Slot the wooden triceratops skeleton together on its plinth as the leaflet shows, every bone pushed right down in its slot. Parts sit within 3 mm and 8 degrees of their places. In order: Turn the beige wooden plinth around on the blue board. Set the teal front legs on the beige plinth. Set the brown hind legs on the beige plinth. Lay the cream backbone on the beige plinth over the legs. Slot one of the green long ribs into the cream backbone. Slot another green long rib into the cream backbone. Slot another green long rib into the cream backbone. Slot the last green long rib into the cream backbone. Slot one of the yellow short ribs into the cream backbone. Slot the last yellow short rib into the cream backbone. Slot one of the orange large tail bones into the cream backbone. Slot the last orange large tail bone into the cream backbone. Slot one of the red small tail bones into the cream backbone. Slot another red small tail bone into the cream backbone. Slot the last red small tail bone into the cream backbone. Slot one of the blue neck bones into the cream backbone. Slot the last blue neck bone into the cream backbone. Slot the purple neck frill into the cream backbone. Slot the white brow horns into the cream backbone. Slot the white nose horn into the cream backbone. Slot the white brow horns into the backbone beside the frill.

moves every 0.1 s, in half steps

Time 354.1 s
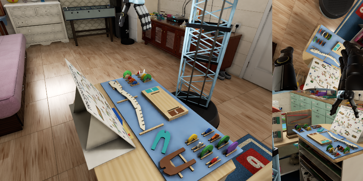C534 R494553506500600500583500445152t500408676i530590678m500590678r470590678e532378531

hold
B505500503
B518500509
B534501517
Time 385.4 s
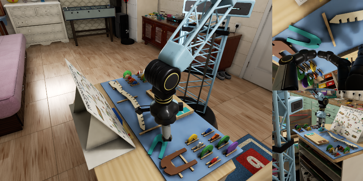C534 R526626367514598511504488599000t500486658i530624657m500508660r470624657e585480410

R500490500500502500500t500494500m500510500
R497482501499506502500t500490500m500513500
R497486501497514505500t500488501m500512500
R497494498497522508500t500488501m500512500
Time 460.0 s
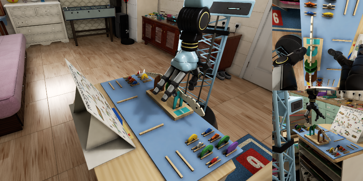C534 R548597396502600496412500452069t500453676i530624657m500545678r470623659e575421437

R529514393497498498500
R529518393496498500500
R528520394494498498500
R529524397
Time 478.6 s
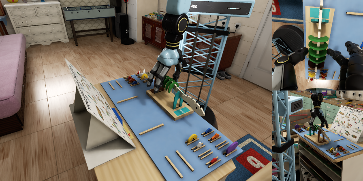C534 R537605431500600501413500451060t500457676i530595676m500540678r470595676e554423445

Rt500495500i500515492m500505500r500515492
Ri500517491r500517491
Ri500516490r500516490
R500488500t500504500i500518487m500496500r500518487
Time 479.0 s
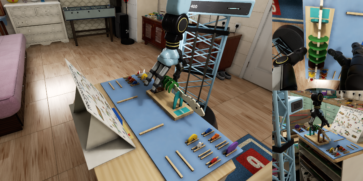C534 R538605431500600501413500451068t500453676i530612666m500544678r470613666e554423445

R501468498t500505500i500514489m500495500
R504448491
R508440477i500502498m500496500r500502498
R512446453t500506499i500499501m500492499r500498502
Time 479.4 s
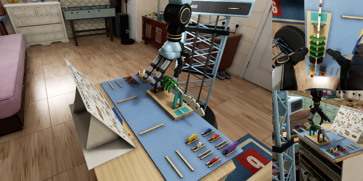C534 R538595428500600500413500451058t500458676i530622660m500539678r470624658e559416448

R516460427500502500500t500501500i500503497m500499500r500501499e574482479
R521476409i500504496e576502464
R526490398e569518456
R527504396i500504496e558530454
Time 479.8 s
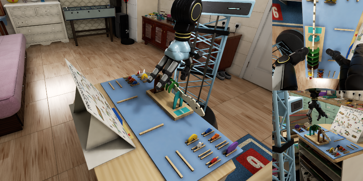C534 R543591409500600500412500452056t500459676i530621660m500538678r470623658e573415443

R525512395i500503497e550538452
R525520395e544546450
R524526397500502500500e539550451
R525534399
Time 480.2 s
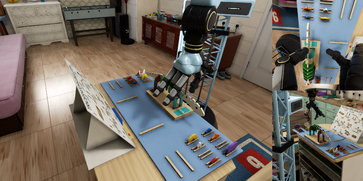C534 R547595388500600501412501453056t500459676i530621661m500538678r470623658e583424432

R524538401i500503497
R522546404
R522556412497502501500
R518568424i500503497
